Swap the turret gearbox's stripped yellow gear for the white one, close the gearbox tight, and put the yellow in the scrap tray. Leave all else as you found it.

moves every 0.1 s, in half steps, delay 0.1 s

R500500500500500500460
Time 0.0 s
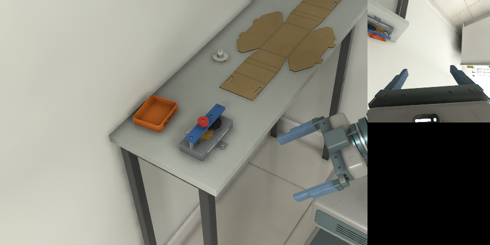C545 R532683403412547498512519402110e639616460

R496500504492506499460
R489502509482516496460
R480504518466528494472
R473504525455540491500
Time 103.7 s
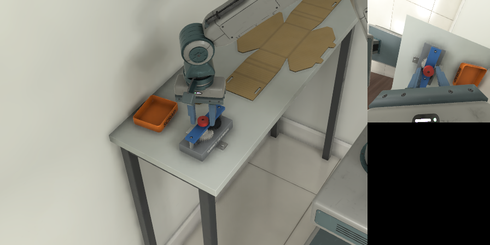C545 R493720473500600500400500498036e572622479

R500500500500374500500
R500500500500376500500
R502500500500386500500
R500500500498404500464
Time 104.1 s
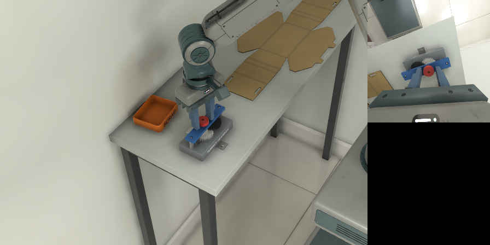C545 R494720473500600500436501423036e572624485

hold
R500500500500498500500
R500500500500556502500
R500500500500600502500
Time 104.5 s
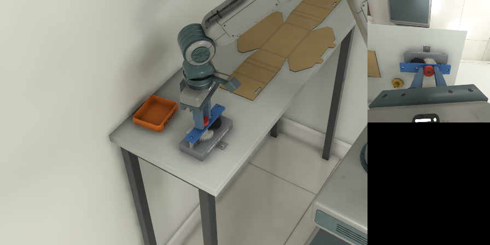C545 R494720473500600500443500418027e572624486

R500500500500622500500
R500500500500626500500
R500500500500626500500
R500500500500626500500
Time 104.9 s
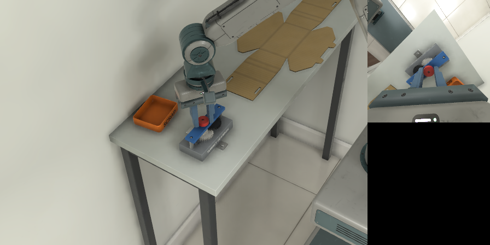C545 R494720473500600500400500491027e572622479

R500500500500626500500
R500500500500626500500
R500500500500626500500
R500500500500626500500
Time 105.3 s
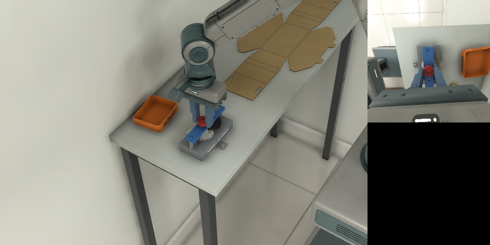C545 R494720473500600500431500572027e572620473

R500500500500626498500
R500500500500626498500
R500500500500626500500
R500500500500626500500
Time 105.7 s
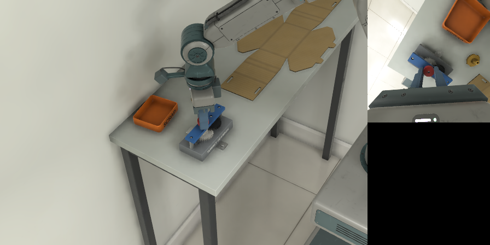C545 R494720473500600500512500599027e572620469

R500500500500626500500
R500500500500626500500
R500500500500626500500
R500500500500626500500
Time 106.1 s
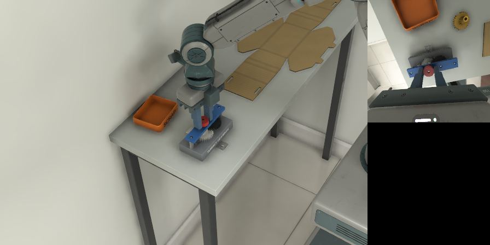C545 R494720473500600500585500553027e571619465

R500500500500626500500
R500500500500626500500
R500500500500626500500
R500500500500626500500
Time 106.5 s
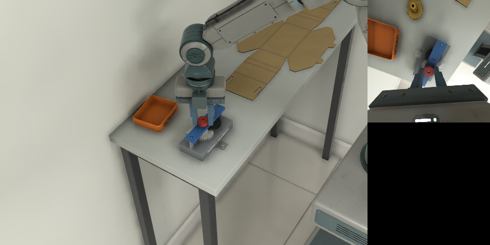C545 R494720473500600501595500468027e571619461

R500500500500620500500
R500500500498604500500
R500500500498566500500
hold
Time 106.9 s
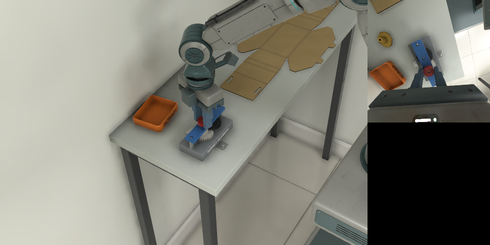C545 R494720473500600500551500414027e570620458

hold
hold
R500500500500488500510
R500500500500470500509
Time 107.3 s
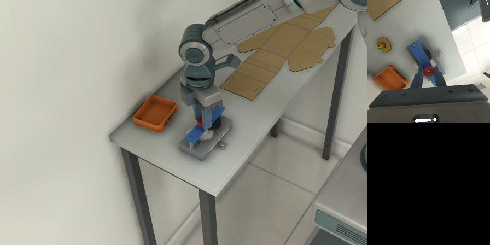C545 R494720473500600500552501414029e570620458

R500500500500432500500
R500500500500398500500
R500500500500378500500
R500500500500374500500
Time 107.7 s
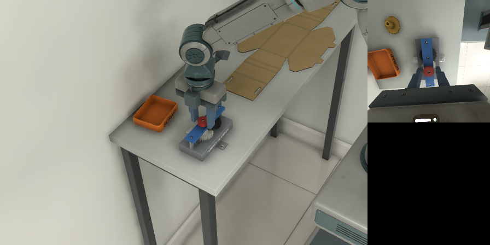C545 R493720472500600501592500461036e571619461

R500500500500374500500
R500500500500374500500
R500500500500374500500
R502500500500374500500
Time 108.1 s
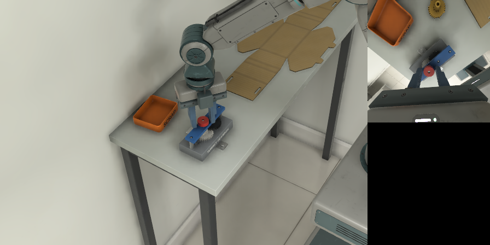C545 R493720473499600500588500547036e571619464

R502500500500374500500
R500500500500374500500
R500500500500374500500
R500500500500374500500
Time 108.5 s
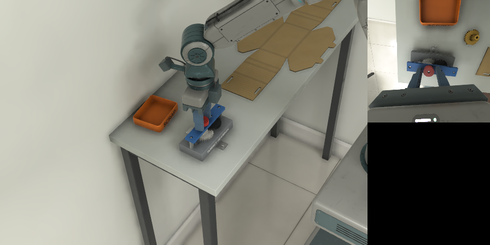C545 R493720472499600500519500598036e572620468

R500498500500374500500e501504528
R500498500500374500500
R500500502500374500500
R500500500500374500500
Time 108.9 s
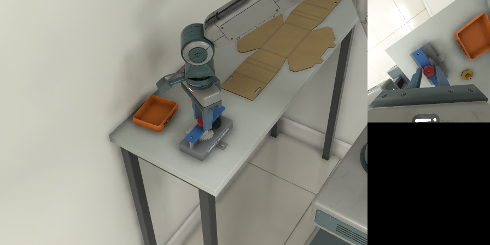C545 R494720473500600500435500576036e572620473

R500500500500374500500
R500500500500374500500
R500500500500374500500
R500500500500374500500
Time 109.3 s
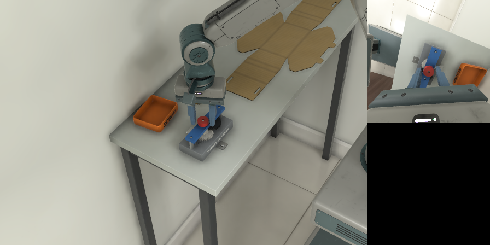C545 R493720472500600500400500498036e572622478

R502500502500376500500
R500500500500376500500
R500500500500386500500
R500500500498404500464
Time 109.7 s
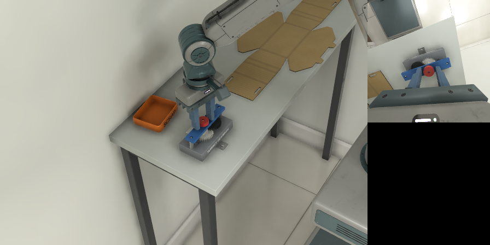C545 R493720473500600500437500423036e572624485

hold
R500500500500498500500
R500500500500556502500
R500500500500600502500
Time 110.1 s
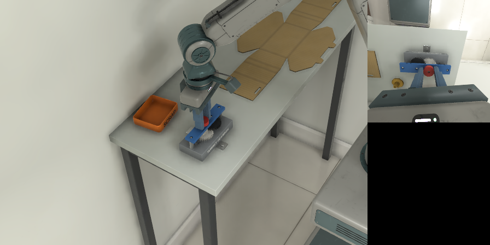C545 R494720473500600500443500418027e572624485

R500500500500622500500
R500500500500626500500
R500500500500626500500
R500500500500626500500
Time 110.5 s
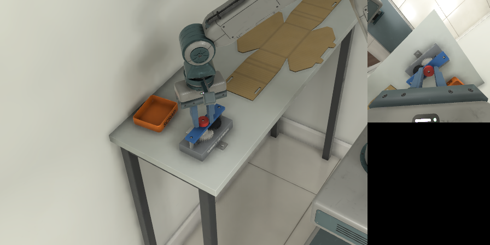C545 R494720473500600500400500492027e572622478

R500500500500626500500
R500500500500626500500
R500500500500626500500
R500500500500626500500
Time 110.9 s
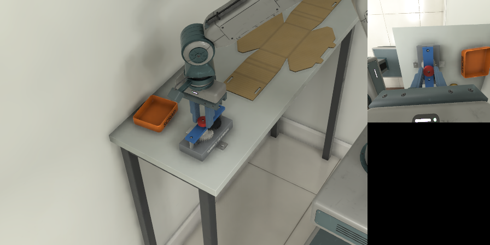C545 R494720473500600500431500572027e572620473

R500500500500626500500
R500500500500626500500
R500500500500626498500
R500500500500626498500
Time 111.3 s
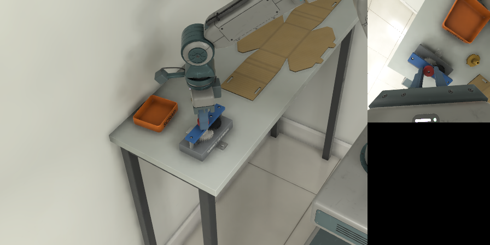C545 R494720473500600500512500599027e572620468

R500500500500626500500
R500500500500624500500
R500500500500616500500
R500500500500604500500
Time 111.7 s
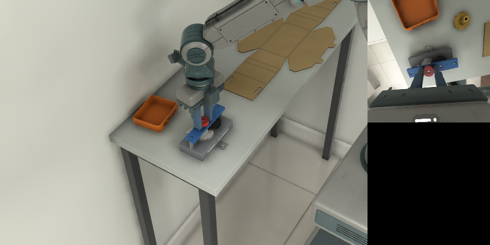C545 R494720473500600500583500555027e571620465

R500500500500588500500
R500500500500574500500
R500500500500560500500
R500500500500546500500
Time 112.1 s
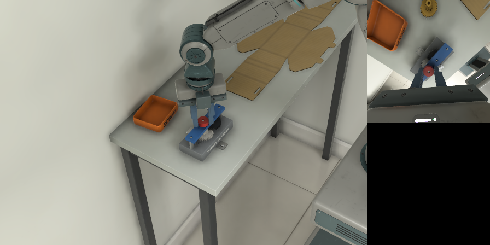C545 R494720473500600500600500504027e571619462

R500500500500532500500
R500500500500522500500
R500500500500512500500
hold
